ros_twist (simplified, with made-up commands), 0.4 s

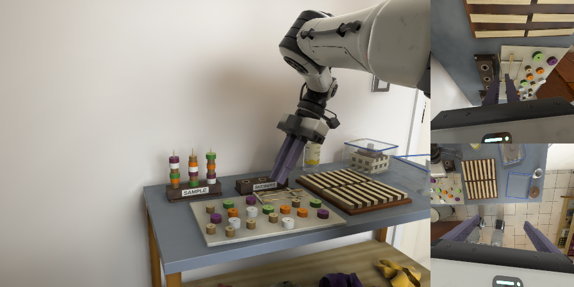R 422 -127 299, 0 0 -100, 0 -100 0, 128. L 562 219 50, -17 47 -87, -94 -33 0, 16. Base. Camera -153 477 343, 96 -13 -26, -14 -99 -1

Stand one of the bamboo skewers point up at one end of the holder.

right_twist: {linear: {x: 0.000, y: 0.000, z: 0.000}, angular: {x: 0.00, y: 0.00, z: 0.00}}
right_gripper: {position: 0.128}
left_twist: {linear: {x: 0.002, y: 0.001, z: -0.054}, angular: {x: 0.00, y: 0.00, z: 0.00}}
left_gripper: {position: 0.016}
cmd_vel: {linear: {x: 0.000, y: 0.000}, angular: {z: 0.000}}
